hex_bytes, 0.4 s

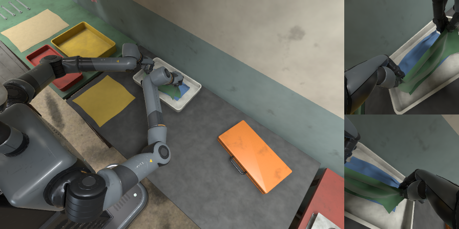R 11 878 662, 2 100 0, 66 -2 75, 0, tips 14 54 121, 25 63 126, 6 70 122, -14 43 56. L -142 896 765, -11 99 -13, -65 -17 -74, 0, tips 9 -53 120, 24 -52 125, 6 -71 122, -14 -43 56. Base. Camera 977, 0 88 48, 100 0 0

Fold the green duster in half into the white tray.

8057F97AE800800800FFF8008008008008008008008008008008008007FF8167B981B80381EFFF800800800800800800800800800800800800800800800
